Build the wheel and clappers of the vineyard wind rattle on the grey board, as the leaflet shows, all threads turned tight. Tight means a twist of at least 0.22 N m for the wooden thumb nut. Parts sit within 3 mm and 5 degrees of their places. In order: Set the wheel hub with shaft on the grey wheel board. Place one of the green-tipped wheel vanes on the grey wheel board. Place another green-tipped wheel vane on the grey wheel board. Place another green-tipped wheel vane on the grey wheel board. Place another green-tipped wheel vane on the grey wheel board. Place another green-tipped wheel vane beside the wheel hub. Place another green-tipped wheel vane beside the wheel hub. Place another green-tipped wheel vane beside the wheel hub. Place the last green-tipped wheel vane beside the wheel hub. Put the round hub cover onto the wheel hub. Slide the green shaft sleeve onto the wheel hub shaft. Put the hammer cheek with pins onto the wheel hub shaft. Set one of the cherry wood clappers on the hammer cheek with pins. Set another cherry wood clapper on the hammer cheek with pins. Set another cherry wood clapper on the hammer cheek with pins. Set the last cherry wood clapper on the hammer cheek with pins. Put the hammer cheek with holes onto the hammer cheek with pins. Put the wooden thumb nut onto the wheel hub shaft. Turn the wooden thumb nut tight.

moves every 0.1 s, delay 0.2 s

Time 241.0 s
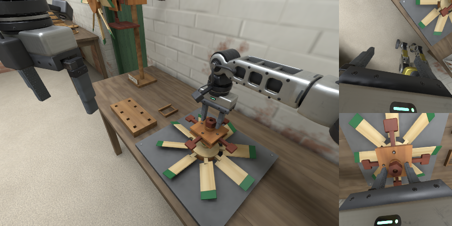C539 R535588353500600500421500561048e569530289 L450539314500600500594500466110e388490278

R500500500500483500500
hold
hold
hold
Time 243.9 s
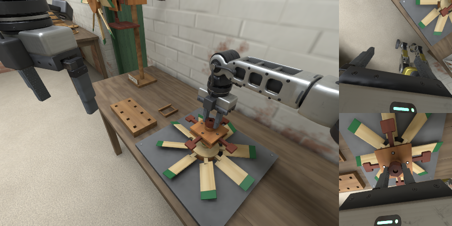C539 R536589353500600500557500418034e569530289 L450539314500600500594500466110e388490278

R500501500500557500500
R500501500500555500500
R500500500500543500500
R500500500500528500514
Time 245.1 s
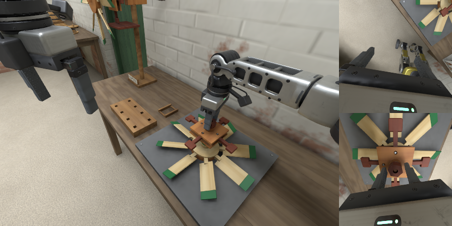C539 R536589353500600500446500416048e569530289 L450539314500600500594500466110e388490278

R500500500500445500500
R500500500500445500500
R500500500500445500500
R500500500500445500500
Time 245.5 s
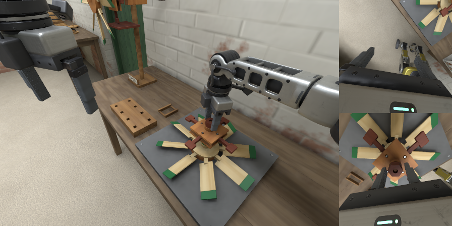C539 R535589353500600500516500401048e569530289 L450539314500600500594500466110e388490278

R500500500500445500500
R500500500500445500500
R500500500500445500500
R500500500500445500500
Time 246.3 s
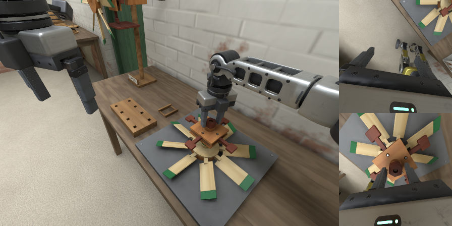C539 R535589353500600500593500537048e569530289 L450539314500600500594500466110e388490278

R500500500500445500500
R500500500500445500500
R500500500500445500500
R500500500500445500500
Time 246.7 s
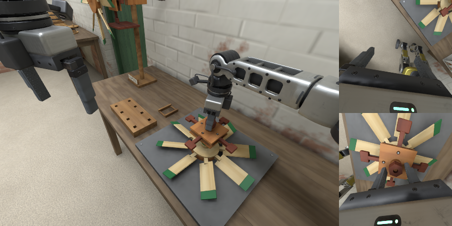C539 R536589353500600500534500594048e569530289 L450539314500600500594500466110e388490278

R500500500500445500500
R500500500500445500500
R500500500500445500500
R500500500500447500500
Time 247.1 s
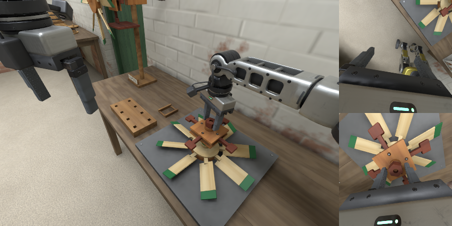C539 R536589353500600500452500588048e570530289 L450539314500600500594500466110e388490278

R500500500500457499500
R500500500500469499500
R499500500500483500500
hold
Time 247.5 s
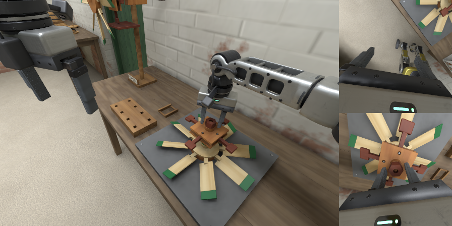C539 R536589353500600501407500537048e570530289 L450539314500600500594500466110e388490278

hold
hold
hold
R501501501499500500492
R501501501499503500500
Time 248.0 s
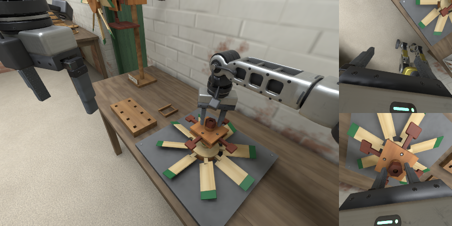C539 R535589353500600501401500516048e570530289 L450539314500600500594500466110e388490278

R500501500500517500492
R500500500500533500500
R500500500500544500492
R500500500500549500500
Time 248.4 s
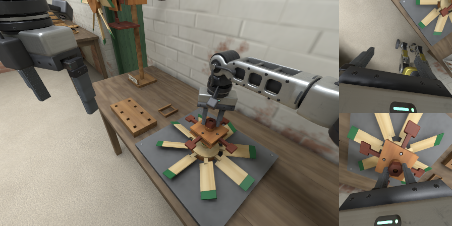C539 R536589353500600500404500527037e569530289 L450539314500600500594500466110e388490278

R500500500500550500492
R500500500500550500500
R500500500500550500500
R500500500500550500500
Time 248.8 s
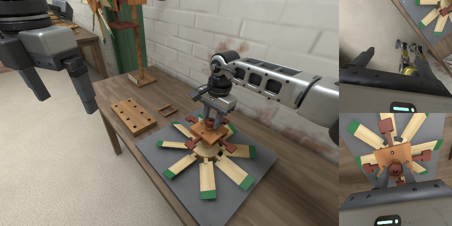C539 R536589353500600500445500583037e569530289 L450539314500600500594500466110e388490278

R500500500500550500500
R500500500500550500500
R500500501500550500500
R500500501500550500500
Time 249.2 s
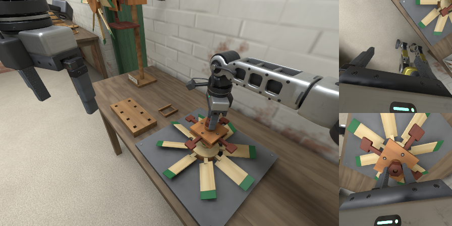C539 R536589353500600500518500598037e569530289 L450539314500600500594500466110e388490278

R500501501500550500500
R500501501501550500500
R500501501501551500500
R500501501500550500500
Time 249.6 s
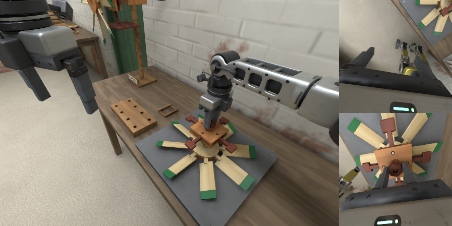C539 R536589353500600500575500566037e569530289 L450539314500600500594500466110e388490278

R500501501500548500500
R500501501501546500500
R500501501501544500500
R501501501500541500500
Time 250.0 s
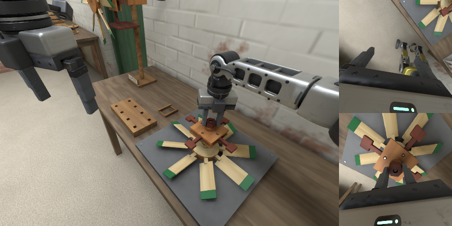C539 R535589353500600500599500487037e569530289 L450539314500600500594500466110e388490278

R501501501500536500500
R501501501500530500500
R501501501500523500500
R501501501500518500500
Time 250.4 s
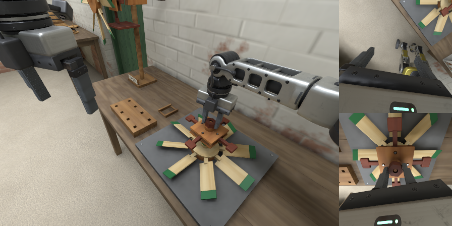C539 R535589353500600500573500432037e569530289 L450539314500600500594500466110e388490278

R501501501500516500500
R501501501501515500500
R501501501501515500500
R500501501500515500500
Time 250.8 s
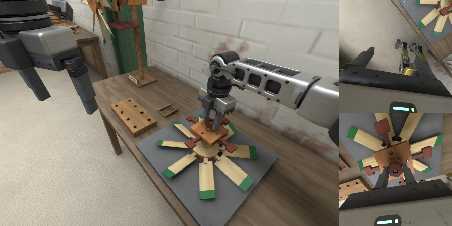C539 R535589353500600500551500414037e569530289 L450539314500600500594500466110e388490278

R500500500500515500500
R499500500500514500500
R500500500500515500500
R500500500500517500500
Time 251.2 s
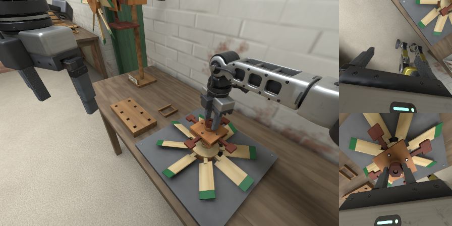C539 R536589353500600500531500405037e569530289 L450539314500600500594500466110e388490278

R500500501500520500500
R500500501500524500500
R499500500500528500492
R498500501500532500500
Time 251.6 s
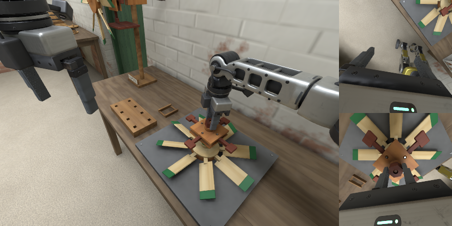C539 R536589353501600500510500401036e569530289 L450539314500600500594500466110e388490278

R499500501501532500500
R499500501501528501500
R501500501500522501500
R501500501500516500500
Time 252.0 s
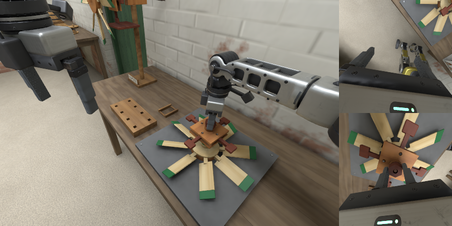C539 R535589353501600500464500407037e569530289 L450539314500600500594500466110e388490278

hold
R500500501500503500500
hold
hold
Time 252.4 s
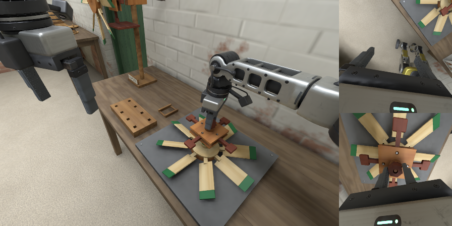C539 R536589353500600500444500417037e569530289 L450539314500600500594500466110e388490278

hold
R500500501500501500511
hold
R500500500
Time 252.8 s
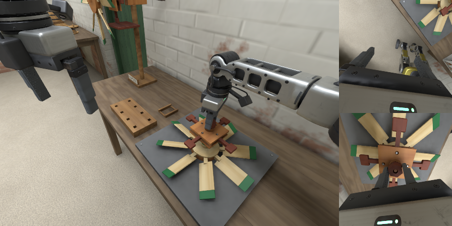C539 R536589353500600500443500418039e569530289 L450539314500600500594500466110e388490278

hold
R500500500500491500500
R500500500500474500500
R500500500500459500500
R500500500500451500500
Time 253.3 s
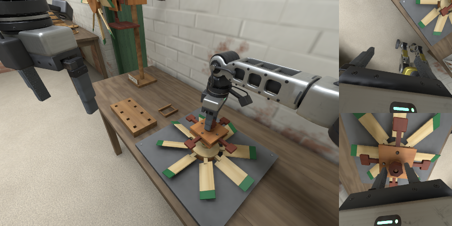C539 R536589353500600500447500415048e569530289 L450539314500600500594500466110e388490278

R500500500500447500500
R500500500500445500500
R500500500501445500500
R500500500501445500500
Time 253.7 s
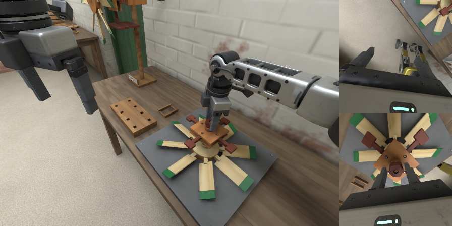C539 R536589353500600500515500401048e569530289 L450539314500600500594500466110e388490278

R500500500500445500500
R500500500500446500500
R499500500500455500500
R500500500500471500500
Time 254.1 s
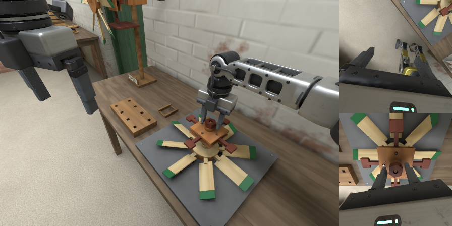C539 R536589353500600501584500446048e569530289 L450539314500600500594500466110e388490278

R500500500500486500500
R500500500500495500500
R500500500500499500492
hold
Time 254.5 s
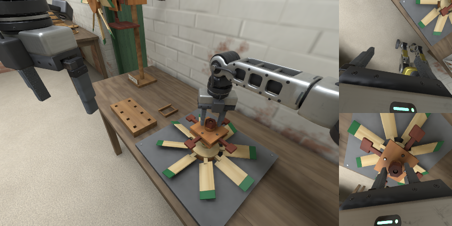C539 R536589353500600500600500491048e569531289 L450539314500600500594500466110e388490278

R500500500500500500492
R500500500500500500492
R500500500500500500492
hold
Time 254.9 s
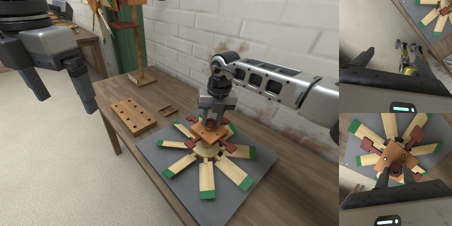C539 R535589353500600500600500492036e569531289 L450539314500600500594500466110e388490278

R500500500500508500492
R500501500500521500500
R500501500500528500500
R500501500500530500500
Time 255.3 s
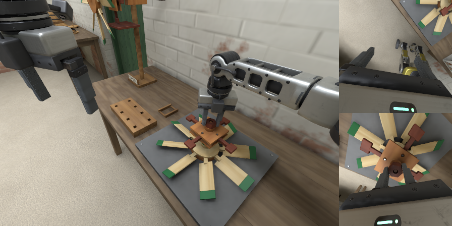C539 R536589353500600500598500483035e569531289 L450539314500600500594500466110e388490278

R500501500500527500500
R500500500500521500500
R500500500500514500500
hold
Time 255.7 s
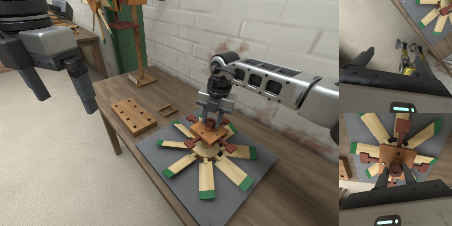C539 R536589353500600501587500450038e569530289 L450539314500600500594500466110e388490278

hold
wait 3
R500500500500499500500
R500500500500496500500
hold
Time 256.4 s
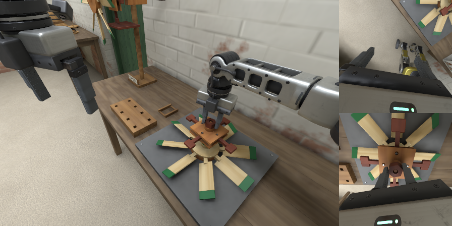C539 R536589353500600501581500441037e569530289 L450539314500600500594500466110e388490278

hold
R500500500500499500510
R500500500500499500509
hold
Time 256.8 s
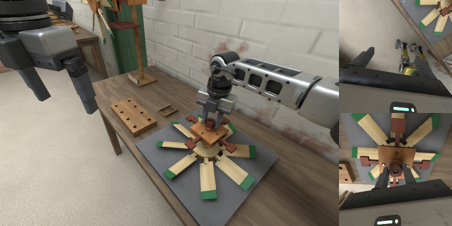C539 R536589353500600501582500443037e569530289 L450539314500600500594500466110e388490278

hold
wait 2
R500498500
R500490500
R500481500
